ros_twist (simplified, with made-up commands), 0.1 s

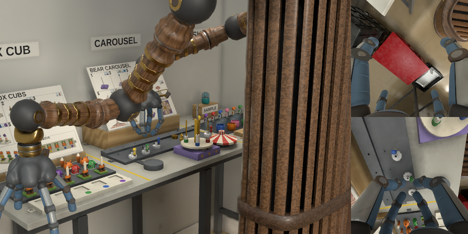R 674 -45 914, 1 0 -100, -62 78 -1, 33, tips 0 -27 179, 26 0 179, 0 26 179, -27 0 179. L 249 653 900, 0 0 -100, 0 -100 0, 195, tips 0 110 179, 110 0 179, 0 -110 179, -110 0 179. Base. Camera -886 1140 1487, 73 -63 -25, -65 -76 0

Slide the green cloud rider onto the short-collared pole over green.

right_twist: {linear: {x: -0.014, y: -0.001, z: -0.153}, angular: {x: -0.01, y: 0.01, z: -0.05}}
right_gripper: {position: 0.033}
right_thumb: {thumb_x: 0.000, thumb_y: 0.000, thumb_z: 0.000}
right_index: {index_x: 0.000, index_y: 0.000, index_z: 0.000}
right_middle: {middle_x: 0.000, middle_y: 0.000, middle_z: 0.000}
right_ring: {ring_x: 0.000, ring_y: 0.000, ring_z: 0.000}
left_twist: {linear: {x: 0.000, y: 0.000, z: 0.000}, angular: {x: 0.00, y: 0.00, z: 0.00}}
left_gripper: {position: 0.195}
left_thumb: {thumb_x: 0.000, thumb_y: 0.000, thumb_z: 0.000}
left_index: {index_x: 0.000, index_y: 0.000, index_z: 0.000}
left_middle: {middle_x: 0.000, middle_y: 0.000, middle_z: 0.000}
left_ring: {ring_x: 0.000, ring_y: 0.000, ring_z: 0.000}
cmd_vel: {linear: {x: 0.000, y: 0.000}, angular: {z: 0.00}}
